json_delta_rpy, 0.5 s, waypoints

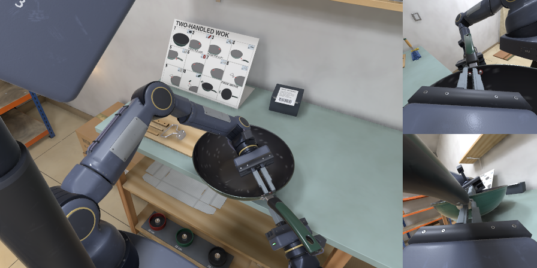R 441 -139 65, 59 76 28, 81 -57 -15, 7. L 456 -118 89, -61 -77 -22, -70 64 -31, 10. Base. Camera -65 -205 746, 64 38 -67, 52 -86 0

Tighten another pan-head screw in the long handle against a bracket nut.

{"right": {"position": {"x": -0.1, "y": 1.4, "z": 1.3}, "rotation": {"roll": 0.5, "pitch": 0.4, "yaw": 0.5}, "grip": 0.04}, "left": {"position": {"x": 3.8, "y": -2.4, "z": 0.0}, "rotation": {"roll": 36.0, "pitch": 30.0, "yaw": 27.6}, "grip": 0.23}, "base": {"forward": 0.0, "left": -0.3, "turn_left": 0.0}}
